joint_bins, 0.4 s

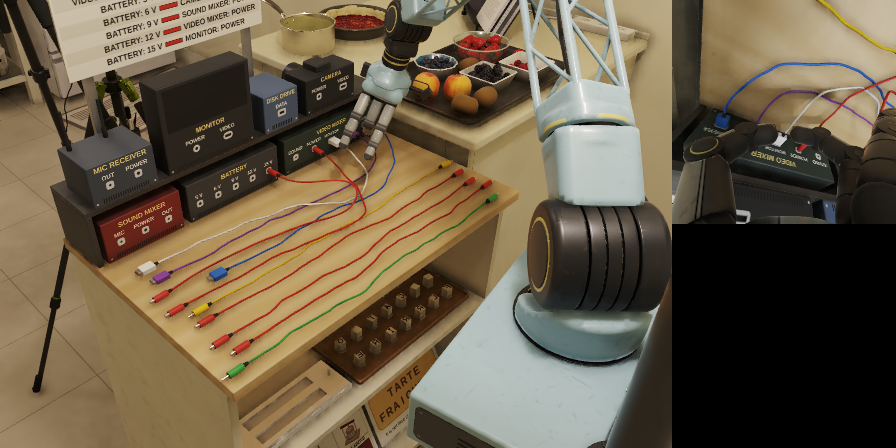R joints 56 49 22 85 -6 39 -144, 700 -496 97, 26 6 -96, -27 96 -1, 14, tips 0 -20 157, 30 122 159, 0 18 160, -30 124 157. Torso joints 492. Camera -56 687 832, 48 -66 -59, -81 -59 0

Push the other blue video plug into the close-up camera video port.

121 115 140 155 121 127 113 24 128 128 128 128 128 128 128 128 128 128 128 128 128
